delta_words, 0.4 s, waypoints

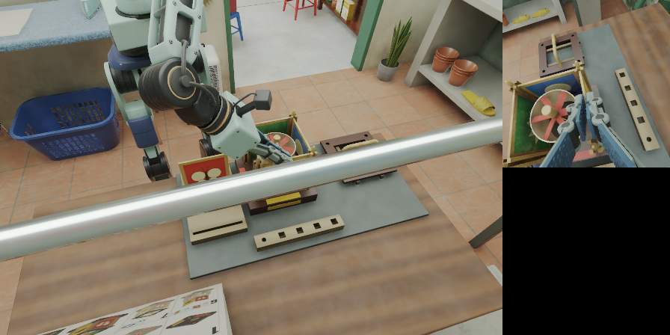R 58 461 402, 64 75 17, 25 0 -97, 3. Camera 1434, -1 77 63, 100 1 0

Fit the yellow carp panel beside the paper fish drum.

R down 2 open 11
